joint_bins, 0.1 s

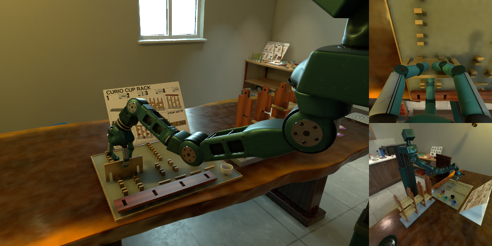R joints -12 56 60 21 -82 150, 670 163 74, 0 0 -100, -70 -71 0, 10, tips 0 -13 151, 11 6 151, -13 7 152. Torso joints 528. Base. Camera -97 568 605, 67 -63 -39, -68 -73 2

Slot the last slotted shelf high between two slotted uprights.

128 128 130 128 127 128 35 128 133 124 123 126 123 132 125 121 128 128 128 128
